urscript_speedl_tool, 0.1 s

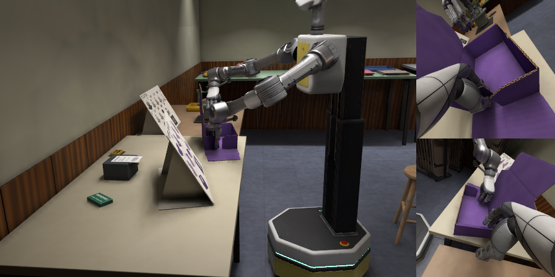R 39 475 2179, 14 99 -4, -32 0 -95, 62, tips 12 12 134, 25 89 135, 6 90 136, -11 90 131. L 18 587 1905, -1 100 0, 29 1 -96, 0, tips 17 -40 134, 24 -53 135, 6 -53 133, -11 -52 131. Base. Camera 1385, -1 28 96, 100 3 0

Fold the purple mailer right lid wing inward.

speedl(in_tool([-0.041, -0.036, -0.045, -0.18, 0.31, 0.55]), a=5) # right
rq_move(104) # right
set_thumb([0.000, 0.000, 0.000]) # right
set_index([0.000, 0.000, 0.000]) # right
set_middle([0.000, 0.000, 0.000]) # right
set_ring([0.000, 0.000, 0.000]) # right
speedl(in_tool([0.000, 0.000, 0.000, 0.00, 0.00, 0.00]), a=5) # left
rq_move(255) # left
set_thumb([0.000, 0.000, 0.000]) # left
set_index([0.000, 0.000, 0.000]) # left
set_middle([0.000, 0.000, 0.000]) # left
set_ring([0.000, 0.000, 0.000]) # left
set_base([0.000, 0.000, 0.00])
